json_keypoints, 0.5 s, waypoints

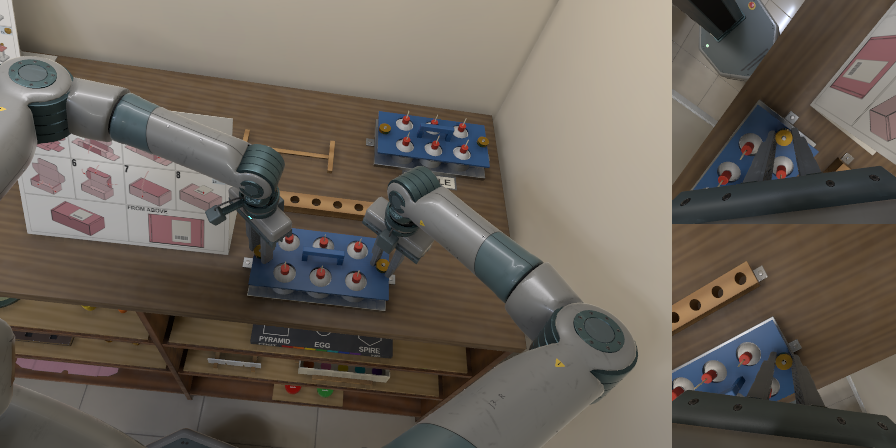R 620 -263 62, 0 0 -100, -37 -93 0, 28. L 556 -15 63, 0 0 -100, 48 88 0, 28. Base. Camera 102 -221 950, 54 8 -84, 31 -94 12
{"right": {"points": [620.0, -263.3, 182.4, 629.0, -240.8, 62.4, 611.2, -285.6, 62.4]}, "left": {"points": [556.9, -15.0, 182.7, 568.0, 6.1, 62.7, 544.9, -36.4, 62.8]}, "base": [0.0, 0.0, 0.000]}

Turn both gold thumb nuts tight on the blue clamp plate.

{"right": {"points": [620.0, -263.4, 182.6, 625.5, -254.5, 62.6, 614.5, -271.6, 62.6]}, "left": {"points": [556.0, -14.4, 182.9, 562.9, -6.8, 62.9, 550.1, -22.1, 62.8]}, "base": [0.2, -0.1, -0.001]}
